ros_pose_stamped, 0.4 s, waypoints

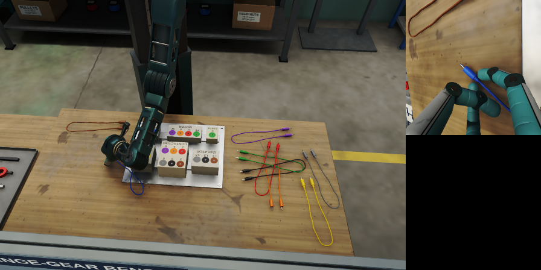R 152 -326 858, -54 -21 -82, 76 30 -58, 26, tips 0 29 106, 15 9 151, -15 9 152. Base. Camera 969 -312 1866, -58 27 -77, 42 91 0
pose: {position: {x: 0.1518, y: -0.3257, z: 0.8585}, orientation: {x: -0.537, y: -0.787, z: 0.252, w: 0.170}}
gripper: {position: 0.0258}
thumb: {thumb_x: 0.0000, thumb_y: 0.0292, thumb_z: 0.1065}
index: {index_x: 0.0148, index_y: 0.0086, index_z: 0.1515}
middle: {middle_x: -0.0149, middle_y: 0.0086, middle_z: 0.1515}
base: {forward: 0.0000, left: 0.0000, turn_left: 0.000}

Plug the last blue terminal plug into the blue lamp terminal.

pose: {position: {x: 0.1498, y: -0.3255, z: 0.8535}, orientation: {x: -0.537, y: -0.788, z: 0.250, w: 0.169}}
gripper: {position: 0.0131}
thumb: {thumb_x: 0.0000, thumb_y: 0.0291, thumb_z: 0.1057}
index: {index_x: 0.0068, index_y: 0.0044, index_z: 0.1484}
middle: {middle_x: -0.0064, middle_y: 0.0039, middle_z: 0.1473}
